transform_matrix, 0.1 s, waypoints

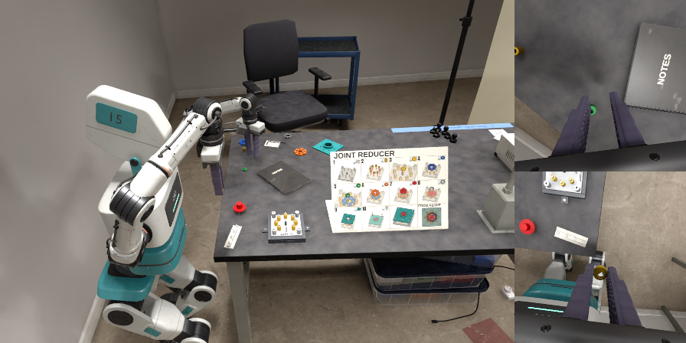R 340 -130 317, 0 1 -100, 0 -100 -1, 20. L 403 434 80, 1 -1 -100, 82 -58 1, 30. Base. Camera 522 -1004 990, -6 82 -57, 100 3 -6
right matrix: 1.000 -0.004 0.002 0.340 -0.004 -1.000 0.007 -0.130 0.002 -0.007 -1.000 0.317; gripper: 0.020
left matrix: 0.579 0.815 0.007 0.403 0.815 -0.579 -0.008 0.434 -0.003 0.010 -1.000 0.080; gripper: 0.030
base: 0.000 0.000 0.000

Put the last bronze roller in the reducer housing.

right matrix: 1.000 -0.010 0.003 0.340 -0.010 -1.000 -0.001 -0.130 0.003 0.000 -1.000 0.317; gripper: 0.000
left matrix: 0.353 0.936 0.005 0.366 0.936 -0.353 0.001 0.537 0.003 0.005 -1.000 0.079
